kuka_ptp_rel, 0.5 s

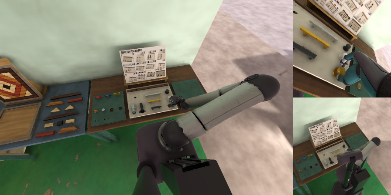R joints 76 65 29 128 -16 -27 -49, 359 -167 931, 1 3 -100, 100 -3 1, 25, tips 12 23 124, 23 61 124, 7 65 125, -10 43 56, -22 42 51. Torso joints 883. Base. Head -12 60. Camera 5 137 1751, 49 -10 -87, -20 -98 0

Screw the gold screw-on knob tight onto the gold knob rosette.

PTP_REL {A1 -11.95, A2 7.73, A3 12.07, A4 -2.45, A5 50.89, A6 -33.60, A7 21.19}
GRIP(10.1)
SET_thumb({thumb_x 1.1, thumb_y 0.7, thumb_z -0.2})
SET_index({index_x 0.0, index_y -1.4, index_z -0.5})
SET_middle({middle_x -0.1, middle_y 1.1, middle_z 0.0})
